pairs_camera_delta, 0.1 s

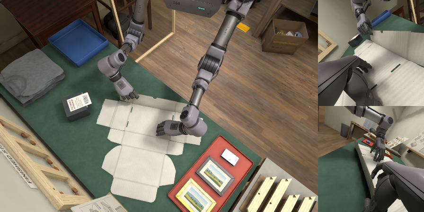R -155 -62 1131, 14 42 90, 64 66 -40, 33, tips 15 13 111, 24 79 112, 5 44 74, -11 40 66, -27 37 60. L 58 130 1082, -9 42 90, 95 31 -5, 96, tips 16 10 123, 26 -106 124, 5 -104 127, -16 -106 122, -40 -102 103. Base. Camera 1047, 3 -43 -90

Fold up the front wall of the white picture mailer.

R: position x=+2 y=+25 z=+24 rotation rx=+1.6 ry=-0.9 rz=-0.1 thumb thumb_x=+0 thumb_y=+0 thumb_z=+0 index index_x=+0 index_y=+0 index_z=+0 middle middle_x=+0 middle_y=+0 middle_z=-1 ring ring_x=+0 ring_y=+0 ring_z=+0 little little_x=+0 little_y=+0 little_z=+0 | L: position x=-2 y=+0 z=+1 rotation rx=+0.8 ry=-2.0 rz=+1.5 grip=-1 thumb thumb_x=-1 thumb_y=-2 thumb_z=+0 index index_x=+0 index_y=+0 index_z=+0 middle middle_x=+0 middle_y=-3 middle_z=-2 | base forward=+0 left=+0 turn_left=+0.0
